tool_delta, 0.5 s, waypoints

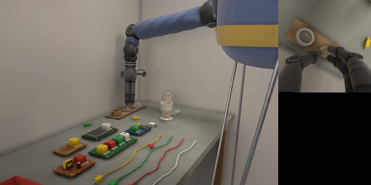R -44 347 1478, -1 100 -2, 3 -2 -100, 13, tips 0 -19 177, 15 17 178, -15 17 178. Base. Camera 408, 0 20 98, 100 -2 0

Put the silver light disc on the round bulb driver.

R495505530500500500499t500500500i500500500m500501500 B500500500
